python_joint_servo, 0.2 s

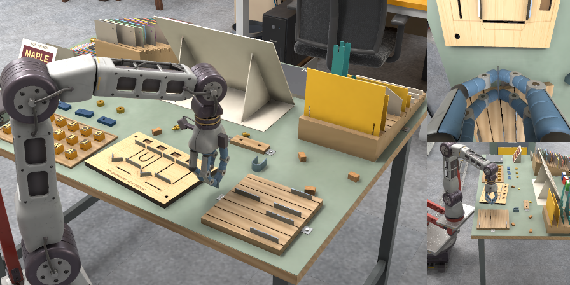R joints 10 -2 107 1 75 -32, 704 -66 906, 0 1 -100, 93 38 0, 0, tips 18 -7 146, 18 6 146, -18 6 146, -18 -7 146. Torso joints 111. Base. Camera 124 -1143 1758, 41 74 -53, 87 -50 -3
arm.servo_j([0.170, -0.030, 1.862, 0.009, 1.309, -0.557])
arm.gripper.move(0.000)
arm.move_thumb(0.018, -0.007, 0.146)
arm.move_index(0.018, 0.006, 0.146)
arm.move_middle(-0.018, 0.006, 0.146)
arm.move_ring(-0.018, -0.007, 0.146)
torso.move(0.111)
base.move(0.000, 0.000, 0.000)

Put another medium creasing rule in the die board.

arm.servo_j([0.072, -0.147, 1.979, 0.018, 1.310, -0.447])
arm.move_thumb(0.018, 0.001, 0.143)
arm.move_index(0.018, -0.005, 0.140)
arm.move_middle(-0.018, -0.006, 0.140)
arm.move_ring(-0.018, 0.004, 0.140)
